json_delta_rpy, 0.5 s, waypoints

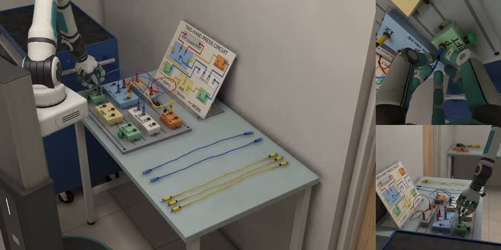R 478 300 115, 37 -4 -93, 29 95 8, 22, tips 0 -20 147, 18 -6 147, 11 15 146, -11 15 146, -18 -6 147. Base. Camera -770 -1561 1346, 58 59 -55, 71 -70 0

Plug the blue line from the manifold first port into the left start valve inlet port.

{"arm": {"position": {"x": 2.4, "y": -0.4, "z": -1.7}, "rotation": {"roll": 0.9, "pitch": 2.2, "yaw": -5.1}, "grip": 0.16, "thumb": {"thumb_x": 0.0, "thumb_y": -1.1, "thumb_z": 0.3}, "index": {"index_x": 1.6, "index_y": -0.8, "index_z": 0.3}, "middle": {"middle_x": 1.0, "middle_y": 1.5, "middle_z": 0.1}, "ring": {"ring_x": -0.9, "ring_y": 1.5, "ring_z": 0.1}, "little": {"little_x": -1.7, "little_y": -0.8, "little_z": 0.2}}, "base": {"forward": 0.1, "left": -0.2, "turn_left": 0.0}}
